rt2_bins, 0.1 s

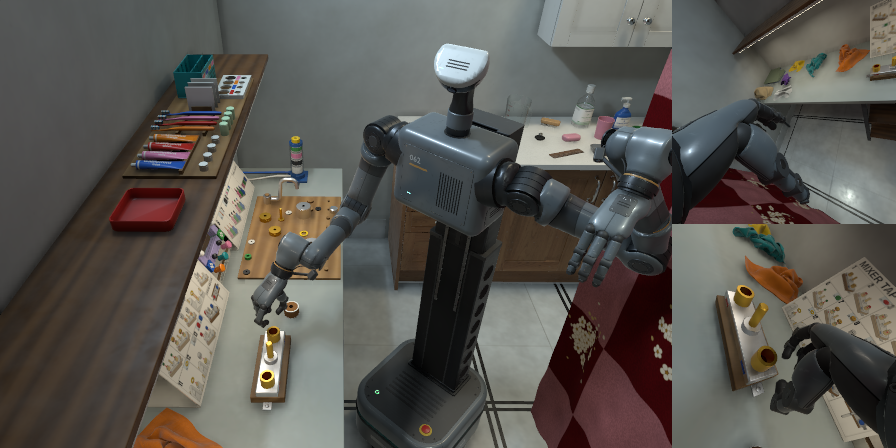R 542 -222 90, 0 0 -100, 100 -6 0, 19, tips 17 22 107, 26 71 109, 6 44 73, -13 40 65. L 267 441 544, 0 0 -100, -100 0 0, 96, tips 17 13 122, 29 -106 123, 6 -107 125, -18 -107 121. Base. Camera 1124 593 1158, -58 -56 -60, -69 72 0

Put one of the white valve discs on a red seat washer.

0 116 114 130 127 128 115 206 128 128 128 128 128 128 128 128 128 128 128 128 128 128 128 128 128 128 0 128 128 128 128 128 128 128 128 128 128 128 128 128 128 128
